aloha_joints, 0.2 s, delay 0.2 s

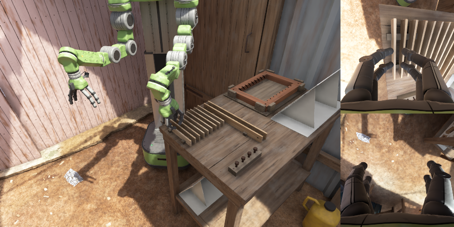R joints 15 5 79 32 114 155 18, 543 -322 139, 0 0 -100, 15 99 0, 126, tips 18 -74 147, 18 74 147, -18 74 147, -18 -74 147. L joints -7 43 26 32 107 151 76, 621 173 79, -20 19 -96, -68 68 27, 16, tips 18 16 147, 18 -16 147, -18 -16 147, -18 16 147. Torso joints 678. Base. Camera 1407 313 722, -79 -16 -59, -15 99 -7
[-0.119, 0.752, 0.458, 0.566, 1.864, 2.640, 1.328, 0.13, 0.018, 0.016, 0.147, 0.018, -0.016, 0.147, -0.018, -0.016, 0.147, -0.018, 0.016, 0.147, 0.261, 0.079, 1.381, 0.557, 1.985, 2.705, 0.306, 1.00, 0.018, -0.074, 0.147, 0.018, 0.074, 0.147, -0.018, 0.074, 0.147, -0.018, -0.074, 0.147, 0.678, 0.000, 0.000, 0.000]

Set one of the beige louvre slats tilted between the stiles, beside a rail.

[-0.116, 0.757, 0.389, 0.621, 1.921, 2.581, 1.378, 0.13, 0.018, 0.016, 0.147, 0.018, -0.016, 0.147, -0.018, -0.016, 0.147, -0.018, 0.016, 0.147, 0.262, 0.082, 1.379, 0.555, 1.985, 2.706, 0.305, 1.00, 0.018, -0.074, 0.147, 0.018, 0.074, 0.147, -0.018, 0.074, 0.147, -0.018, -0.074, 0.147, 0.678, 0.000, 0.000, 0.000]
